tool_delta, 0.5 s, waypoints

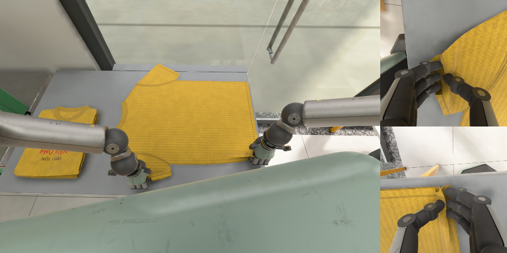R 290 736 240, 0 100 0, -1 0 -100, 2, tips 0 -7 141, 23 11 145, 0 12 145, -23 11 145. L -197 736 146, 0 100 1, 0 -1 100, 4, tips 0 9 141, 23 -12 145, 0 -12 145, -23 -12 144. Base. Head -11 62. Camera 753, 0 88 47, 100 0 0

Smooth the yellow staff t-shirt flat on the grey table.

R500495501500499499498t500509496i500494499m500492498r500493498 L501506502500500501496t500486494i500508498m500508498r500507498 E501500
